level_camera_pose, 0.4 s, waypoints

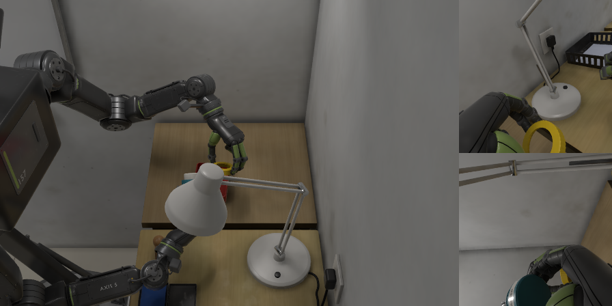R -93 1052 900, -7 -62 78, 91 28 31, 50, tips 15 14 124, 24 80 125, 6 79 126, -10 43 56, -22 42 51. L -17 1118 1045, -9 91 -40, -85 13 51, 51, tips 15 -14 124, 24 -81 125, 6 -79 125, -10 -43 56, -22 -42 51. Base. Camera 1281, 0 71 70, 100 0 0
R477763475493438578591528531050t500500500i500500500m500500500r500500500l500500500 L496779511491591460415513551051t500500500i500500500m500500500r500500500l500500500 B500500500

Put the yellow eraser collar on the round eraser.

R477763475493438578591528531036t502526495i498486498m501488497l501499500 L484763502496577436402508516037t502474495i498514498m501513497
